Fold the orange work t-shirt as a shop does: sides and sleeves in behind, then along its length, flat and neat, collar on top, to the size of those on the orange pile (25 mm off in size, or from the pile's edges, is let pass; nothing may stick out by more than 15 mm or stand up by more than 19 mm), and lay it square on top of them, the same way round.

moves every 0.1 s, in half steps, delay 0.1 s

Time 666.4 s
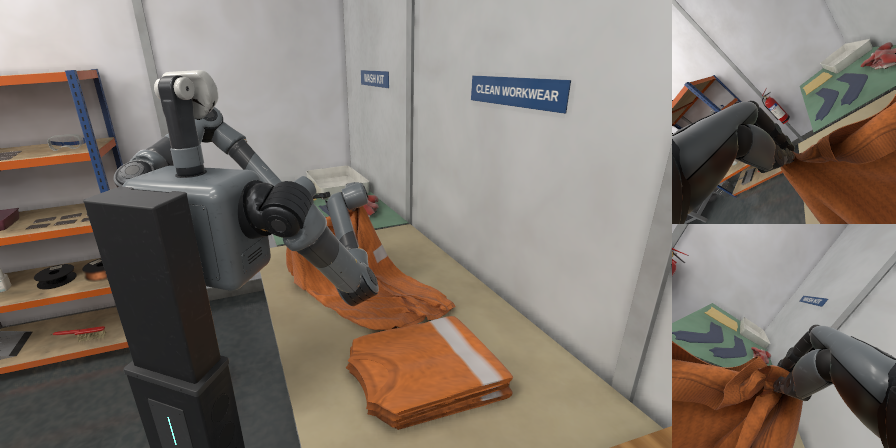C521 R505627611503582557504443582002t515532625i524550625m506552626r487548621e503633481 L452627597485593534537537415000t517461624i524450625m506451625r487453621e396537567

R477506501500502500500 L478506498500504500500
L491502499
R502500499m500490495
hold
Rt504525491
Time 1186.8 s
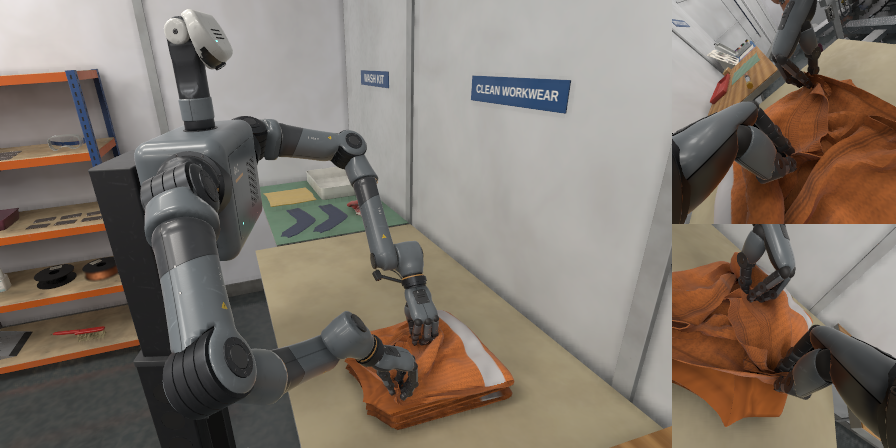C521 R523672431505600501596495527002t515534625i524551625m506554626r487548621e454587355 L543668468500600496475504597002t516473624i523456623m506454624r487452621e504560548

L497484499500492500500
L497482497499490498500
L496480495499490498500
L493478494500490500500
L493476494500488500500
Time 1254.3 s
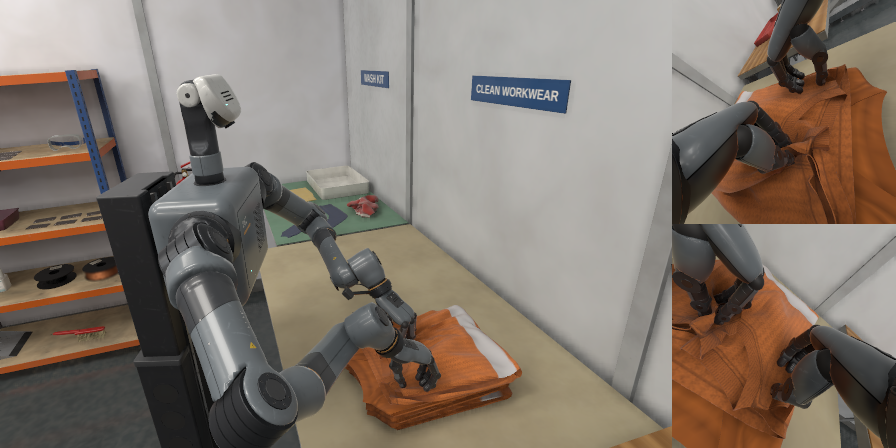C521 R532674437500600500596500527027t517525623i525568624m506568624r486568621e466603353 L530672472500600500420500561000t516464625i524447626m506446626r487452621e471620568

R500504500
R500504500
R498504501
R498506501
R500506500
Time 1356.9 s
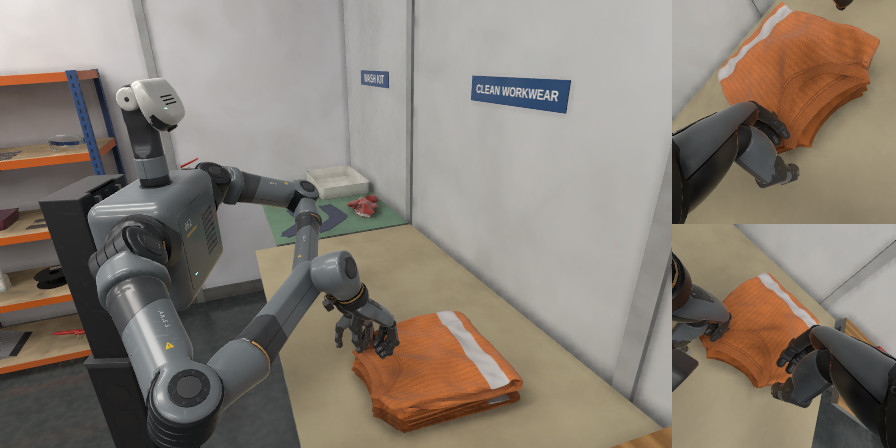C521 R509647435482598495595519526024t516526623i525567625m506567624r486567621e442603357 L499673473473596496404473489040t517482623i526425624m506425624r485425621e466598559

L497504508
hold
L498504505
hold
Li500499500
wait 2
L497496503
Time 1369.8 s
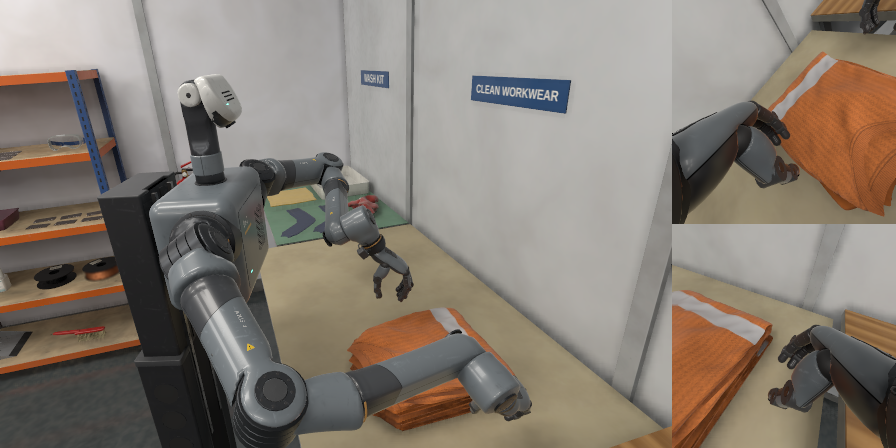C521 R567667410479589539595508532050t517514623i527580625m506580624r484580621e471604356 L528646489485599500401485495040t517482623i526425624m506425624r485425621e487581575

R497508503502502499500t500482500i501515500m500517500r498517500 L523500493501500497500
R498508505502504499500t500483499i501516500m500517500r499516500 L525502492501500497500
R496508506502504499500r499511500 L527504491499500496500
R496508506502504499500 L529504491499500496500
R496508506504504499500 L529504491500500496500
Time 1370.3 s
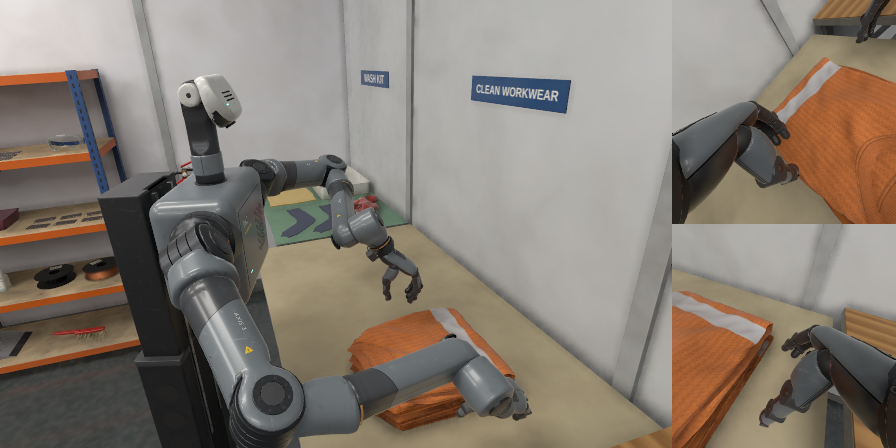C521 R566669411481589542595507529096t517489623i529604624m506604625r482604621e469606356 L535647487488599500401488495040t517482623i526425624m506425624r485425621e490583572

R495510509504504499500i500501500 L530504490
R495510509504504499500 L532506487500500496500
R495508509504504499500 L533508487
R495508509504506499500 L532512489499500496500
R495510509 L532514489500500496500e512502487
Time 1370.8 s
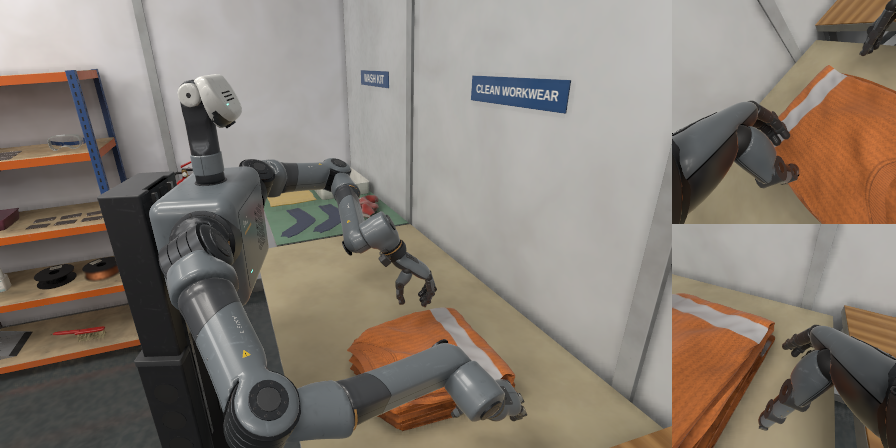C521 R565672414484588545597505525096t517489622i529605624m506605625r482605621e467608356 L544648484491600500401491495040t517482623i526425624m506425624r485425621e494585568

R496510510502504499500 L530516490500500496500
R496508510504506499500 L530516490500500496500
R495508509504506499500 L528518489499502496500
R495508509504504499500 L526520490498500494500
R496506510502504499500 L524522490
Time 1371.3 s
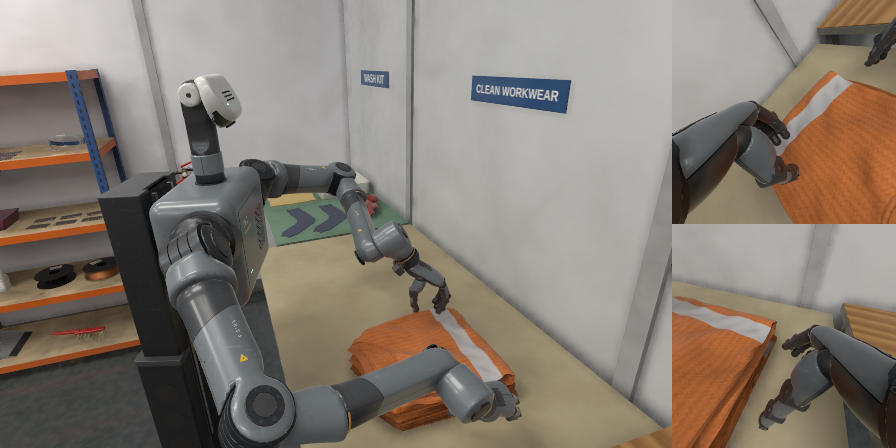C521 R564674416487587548598503520096t517489622i529605624m506605625r482605621e465610356 L552653481494600500400494496040t517482623i526425624m506425624r485425621e497588563

R496506510502504499500 L522524489500500496500
R496506510504504499500 L519526493
R496506510504504499500 L515528494500500496500
R497502510501504497500 L511526496
R497502510501504497500 L507524495499500496500
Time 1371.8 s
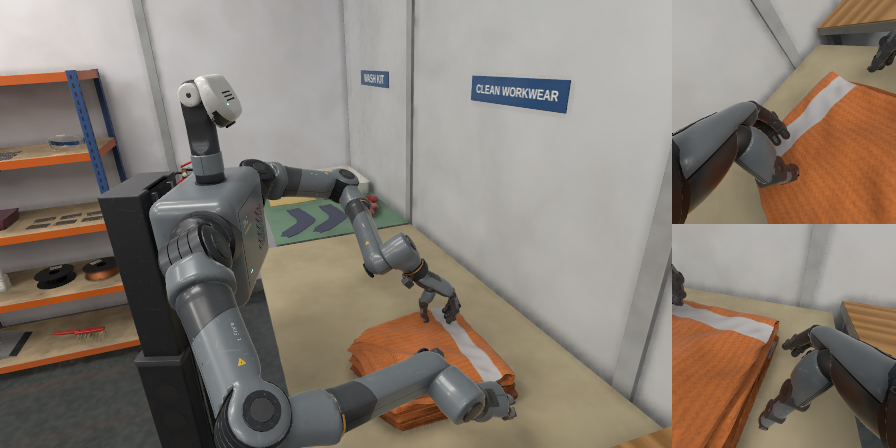C521 R563676419489585551598502517096t517489622i529605624m506605625r482605621e464612356 L558660479497600500400497495040t517482623i526425624m506425624r485425621e498592559

R497502508502504499500 L505522496
R497502508 L506522498499502498500
R498502505502502499500 L503518497499502498500
L502510499501500497500
R499498503
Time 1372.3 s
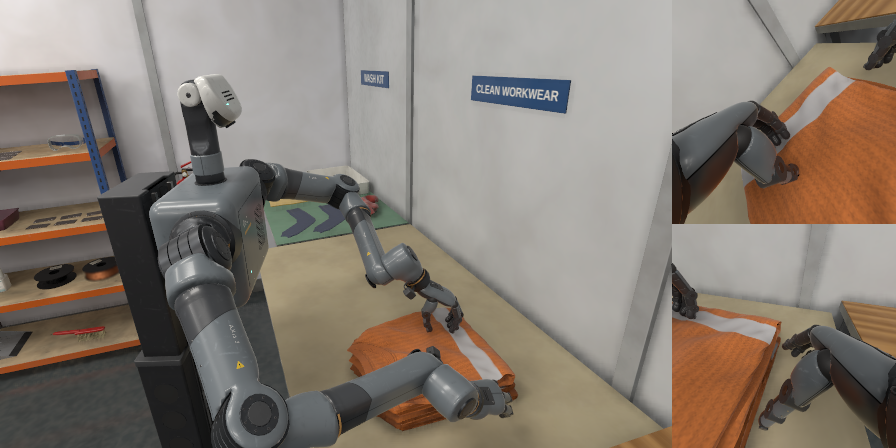C521 R562676421492585552599501514096t517489622i529605624m506605625r482605621e463613357 L559666477499600500400499496040t517482623i526425624m506425624r485425621e498595557

hold
R500500500
L500500500e502496499
L500504500e502496499
L500508500
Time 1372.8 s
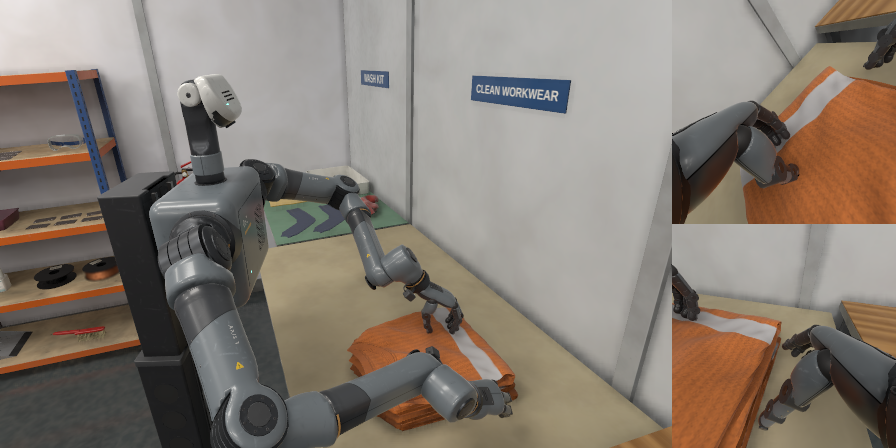C521 R562676421492585552599501514096t517489622i529605624m506605625r482605621e462614357 L559666477500600500400500496040t517482623i526425624m506425624r485425621e498595557

L500512500
L500512500
L500510500
L498510501
L498512501
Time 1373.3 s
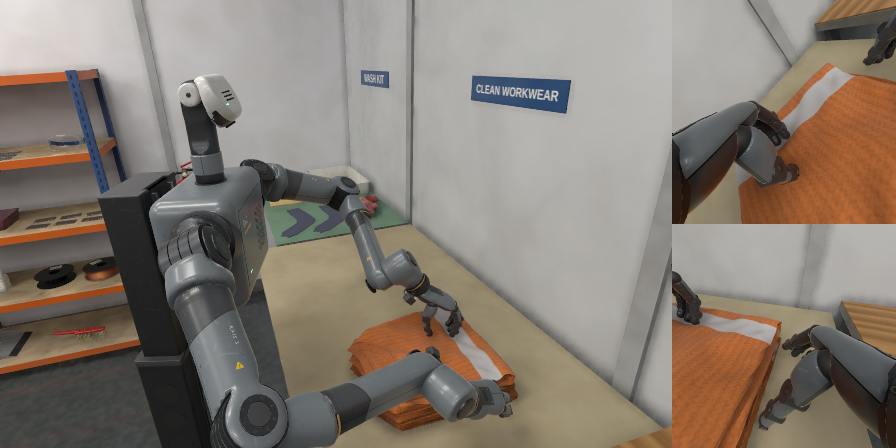C521 R562676421492585552599501514096t517489622i529605624m506605625r482605621e462614357 L559669477500600500400500496040t517482623i526425624m506425624r485425621e498596556

L500512500
L500512500
L500510500
L500510500
L500508500
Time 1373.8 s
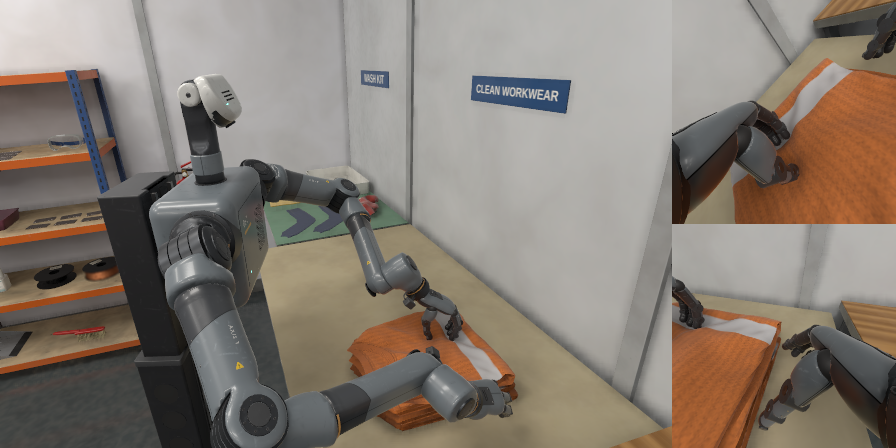C521 R562676421492585552599501514096t517489622i529605624m506605625r482605621e462614357 L559672477500600500400500496040t517482623i526425624m506425624r485425621e497598556

L498508501i500499501
L500510500
L500510500t500500501
L498510501r500500501
L498512501
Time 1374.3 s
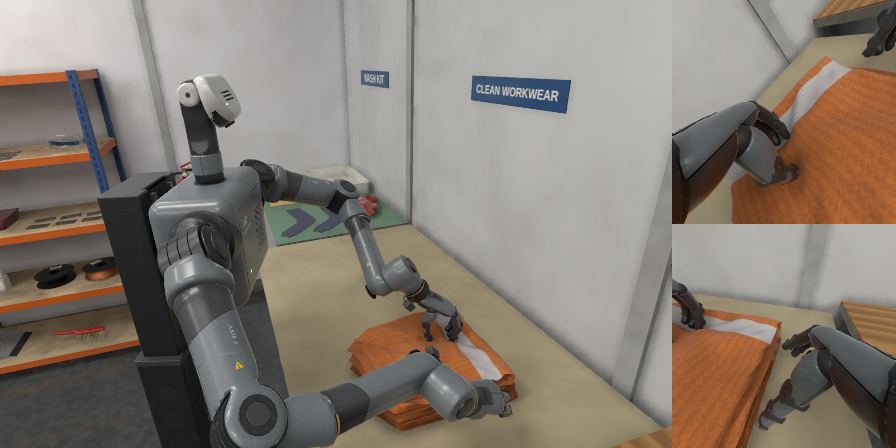C521 R562676421492585552599500514096t517489622i529605624m506605625r482605621e462613357 L559673477500600500400500496040t517482623i526425625m506425624r485425621e497599555

L502500499500500500500r500499501
L500500500t501500500
Lm500500501r500499500
hold
hold
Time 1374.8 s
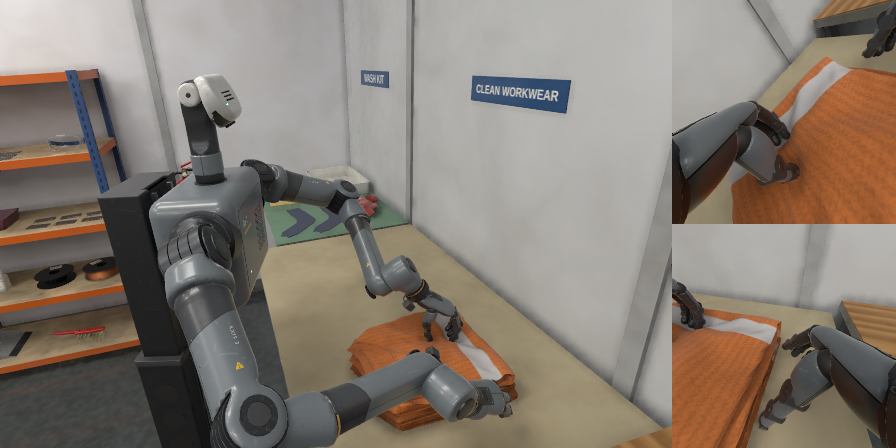C521 R562676421492585552599500514096t517489622i529605624m506605625r482605621e463614357 L559673477501600501400501496040t517482624i526425625m506425625r485425621e497599555

Lt500500499m500499500
hold
R501502504500500504500 L500504500499500503500
R501504508499500509500
R500504511499500509500
R498504512 Lr500499499
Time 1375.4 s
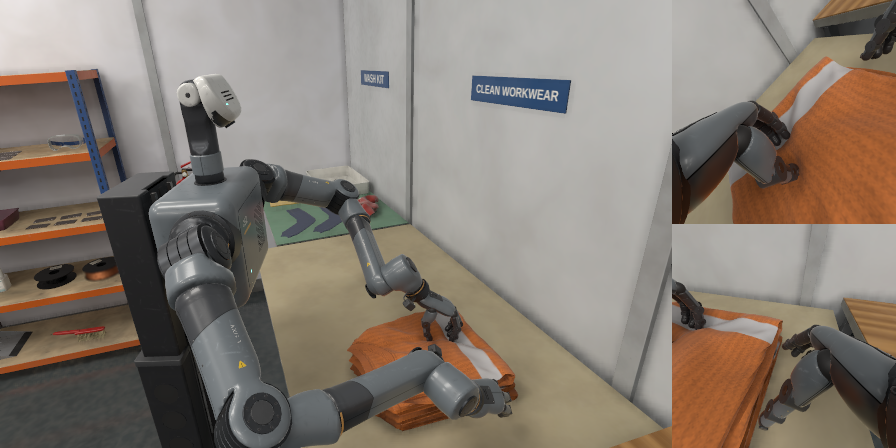C521 R562677422489585552599504514096t517489622i529605624m506605625r482605621e464613358 L559673477500600500400500496040t517481623i526425625m506425625r485425621e497599556

R498502512
R497500510 Lt500500501
R497500510
R498500512
R498500512 Li500499499r500499501
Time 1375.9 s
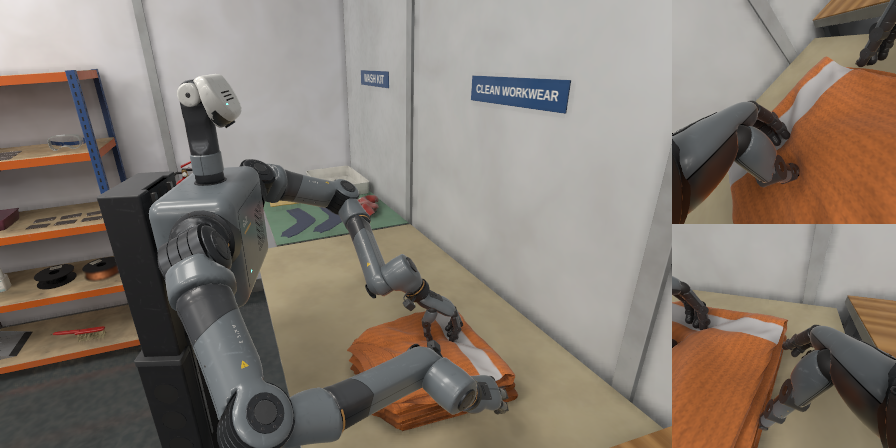C521 R561677426488584552599506514096t517489622i529605624m506605625r482605621e464615359 L559673477500600500400500496040t517481624i526425625m506425625r485424620e497599556

R498500512
R498502512
R498502512
R498500512
R498500512 Li500500501
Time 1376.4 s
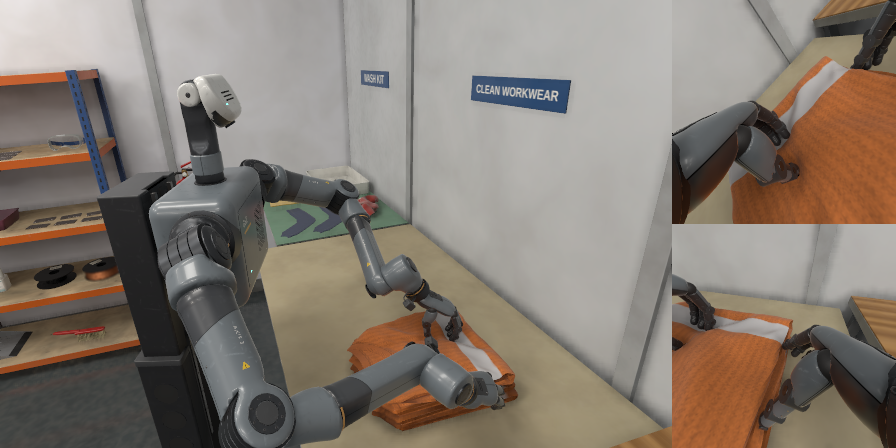C521 R561677428488585552599506514096t517489622i529605624m506605625r482605621e464616360 L559673477500600500400500496040t517481624i526424624m506425625r485424621e497599556

R498500512 Lt500500499
R497500510 Lr500500501
R499500507
hold
Lr500500499
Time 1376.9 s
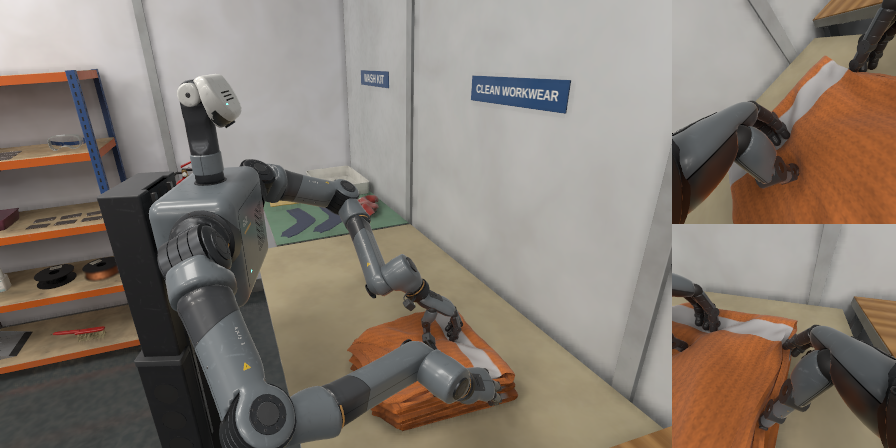C521 R560677431488585552599506514096t517489622i529605624m506605625r482605621e464617360 L559673477500600500400500496040t517481623i526425625m506425625r485425622e497599556

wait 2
Lt500500501
R502502499498502501500t500501500i500499500m500498500r500499500
R501498497496500501500t500506501i499493501m500493500r501493500 L500496500
R500492496496498500500t500510501i499488501m500488500r501489500 L498490501i500501500
R501488493493498499500t500514501i499487500m500488500r501489500 L498482501
R501486491491498499500t500513500i499489500m500488500r501489500 L498476501499500503500
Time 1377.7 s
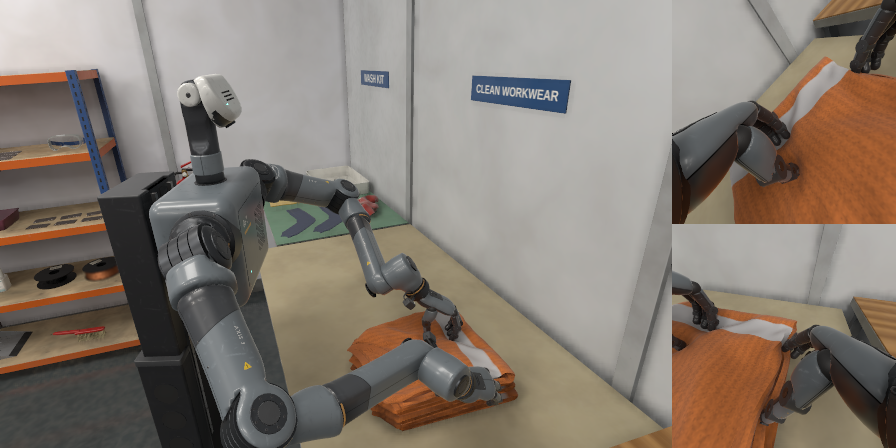C521 R560676430487586550599506514086t517495623i528597625m506598625r483598621e465616360 L559672477500600500400500496040t517481624i526425625m506425625r485425621e497598556

R499482492491498499500t500511500i499489500m500488500r501489500 L496474501i500499500
R498482490491496499500t500512500i499488500m500488500r501489500 L493472503499500503500
R498480490491496499500t500513500i499489500m500488500r501489500 L489472504
R498480490489496500500t500511500i499488500m500488500r501488500 L487472505501500504500
R496478491487496499500t500509500i500495500m500495500r501493500 L485472506501500504500i500501500
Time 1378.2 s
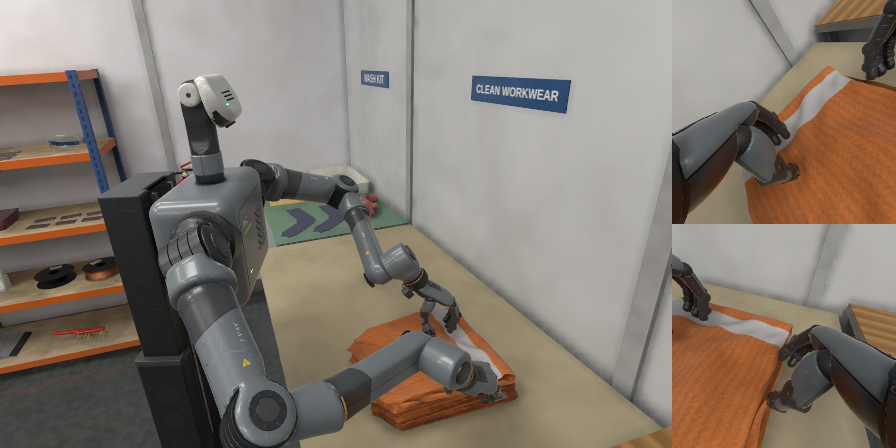C521 R560671427487590541598507517043t517517624i526576625m506576625r485578621e466612358 L557664478498600499400498496040t517481624i526424625m506424625r485425621e497594559

R496476491487496499500t500502500i500495500m500496500r500494500 L483472507500500504500
R496476489488496498500t500503500 L478472509e496478517
R494476491489496500500t500502499i500497499 L476474510499500503500
R494476491487496501500t500501500i500499500 L474476510500500504500
R493476492487496499500t500501500 L472478511
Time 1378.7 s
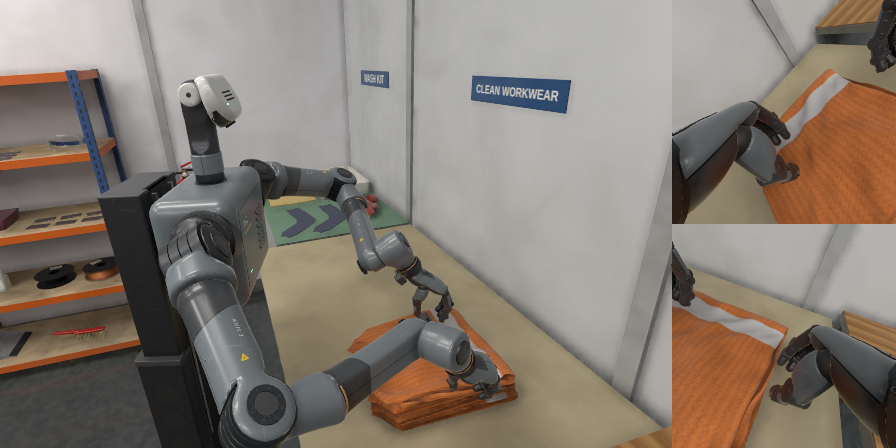C521 R559665424486594530598509519030t517523623i526569624m506570625r485571621e467608356 L551657480495600499400495496040t517481624i526425625m506424625r485425621e495590564

R493476492487496499500i500501500 L470480510501500504500
R490474491487496499500 L468482511501500504500
R491476493487496499500 L468484513500500504500
R489476494487496499500 L468486513500500504500
R488476496487496501500 L468486513
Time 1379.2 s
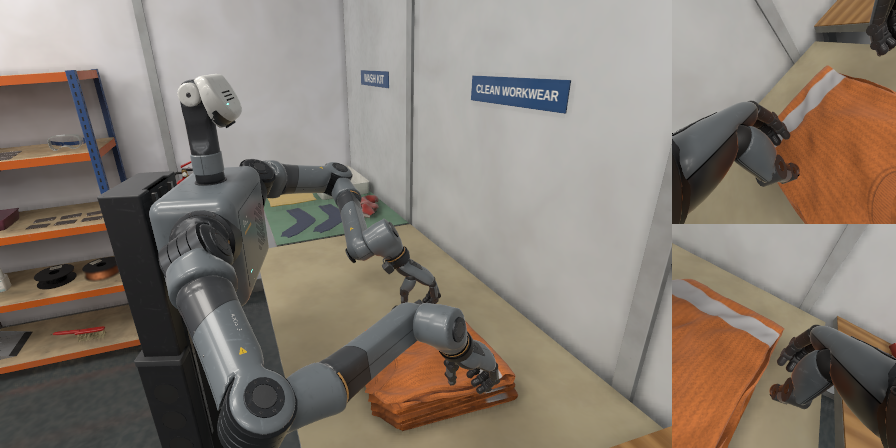C521 R557658422486597518597510522030t517523624i526570624m506570625r485571621e467603353 L543651484491600499400491496040t517481624i526425625m506424625r485425621e492587569

R488478496487496501500 L470486510500500504500
R486480497487496501500 L470488512
R487482499488496498500 L470492512
R486482502488496498500 L472492511501500502500e490486513
R484484502489496500500 L474492510500500504500
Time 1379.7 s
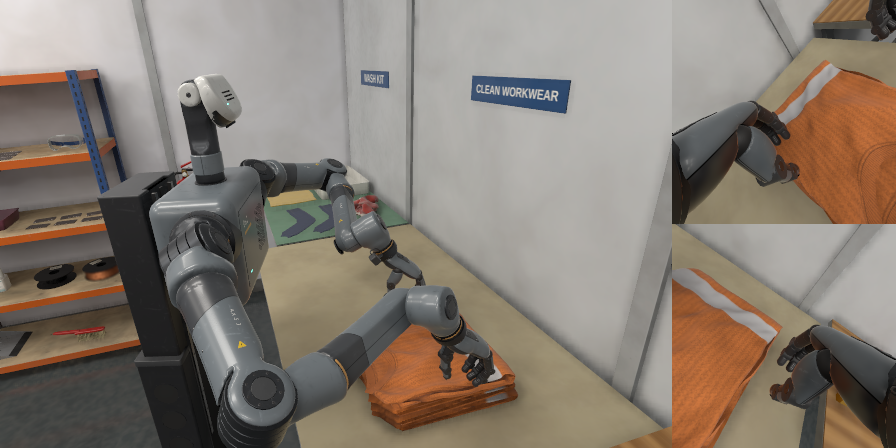C521 R553653420486599507596512524030t517523624i526570624m506570625r485571621e468601352 L535649486489599499401489496040t517481624i526425625m506424625r485425621e489585573

R486488503492498501500 L475494508500500504500
R486490503492498501500 L477496507
R487492505491498499500 L480496508501500502500
R487494505493498499500 L483496507
R491496504496498500500 L489498504501500502500
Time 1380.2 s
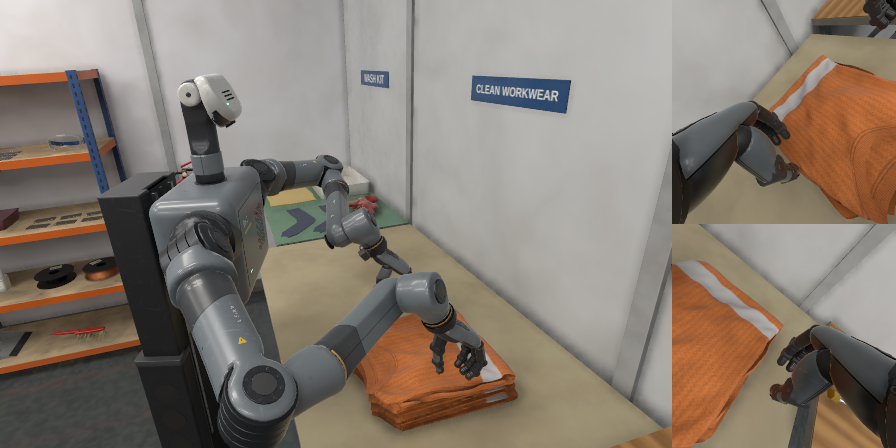C521 R549650421486599497596514525030t517523624i526570624m506570625r485571621e468599352 L528647489487599499401487496040t517481624i526425625m506424625r485425621e485583576

hold
hold
hold
R501504497504500500500t500495500i500505500m500504500r500504500 L504500494500502500500t500499500i500501500m500501500r500503500
R502508495506502500500t500490500i501510500m500510500r499510500 L507498486499504498500t500495499i500503499m500502499
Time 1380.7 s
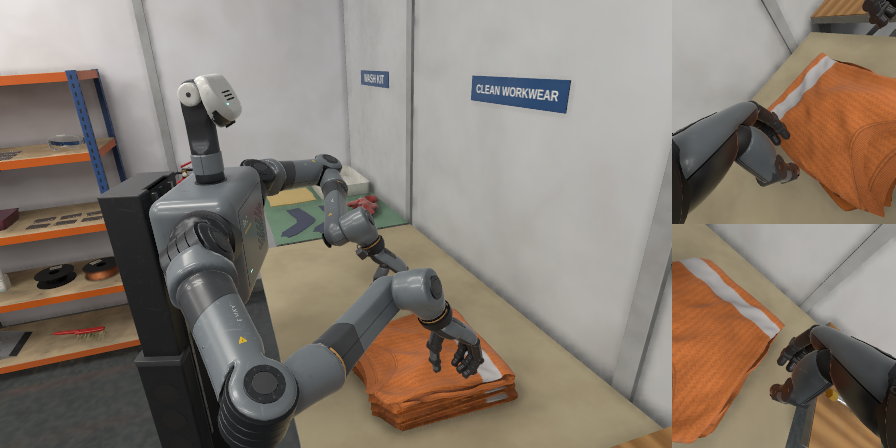C521 R548650421486599496596514526030t517523624i526570624m506570625r485571621e468598352 L527647489486599499401486496040t517481624i526425625m506424625r485425621e485583576

R503512490507502501500t500485500i501515500m500515500r499513500 L508500482499506498500t500497500i500502500m500503500r500501500
R502512488509502501500t500483500i502516500m500517500r499515500 L510502481499506498500t500496499i500502500m500501500r500501500
R502514488509502501500t500482500i502517500m500517500r498517500 L513502478499506498500t500493499i500504500m500502500
R503516490509504501500t500483500i502517500m500517500r499515499 L512500476499508498500t500501500i500501500m500501500
R503518490511504500500t500486499i501511500m500514500r499514499 L512502476499508496500i500499500
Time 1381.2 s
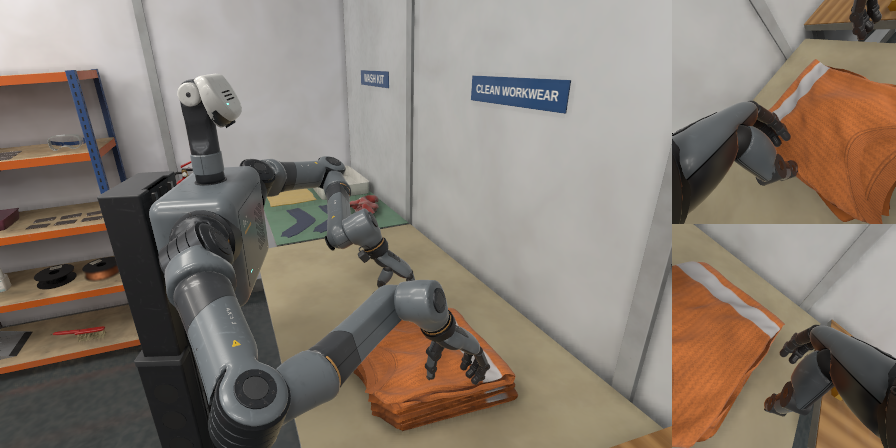C521 R549652419486599503596513525072t517503624i528591625m506591625r484590622e465599351 L530647485487599500401487501031t517476623i526429625m506427625r485428621e488584573

R503518490511502500500i501506499 L514504475500508496500
R502520488511502500500r500505500e486498493 L514504471500508496500
R502520488513504499500 L516506470499510496500
R503522490513504501500 L517508472499510498500
R501524493513504501500 L514508471499510498500e517502478
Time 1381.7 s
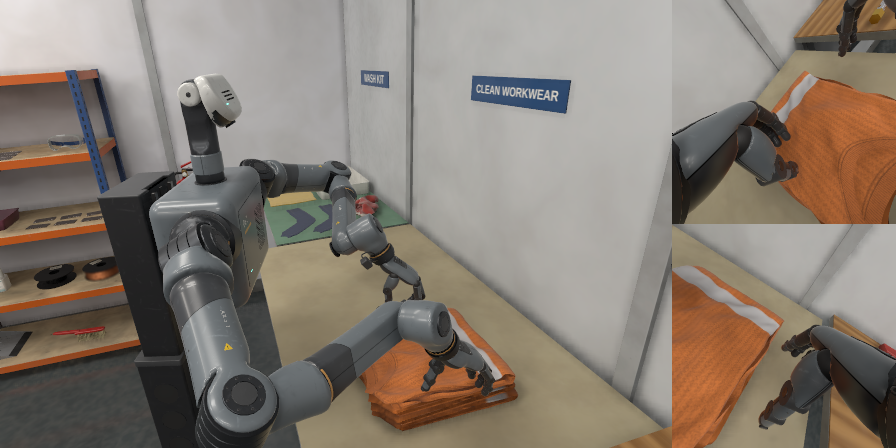C521 R550658417486598515597510523096t517489622i529602625m506605625r482605621e461600349 L534648476491600500401491510034t517478623i526428625m506428625r485428621e494587567

R501524493513504501500 L514510471499510496500
R500524494513504501500 L516512470499510496500
R502524495513504501500 L514514471499510496500
R500526496513504501500 L515514472499510496500
R501524497513504499500 L514518475499510496500
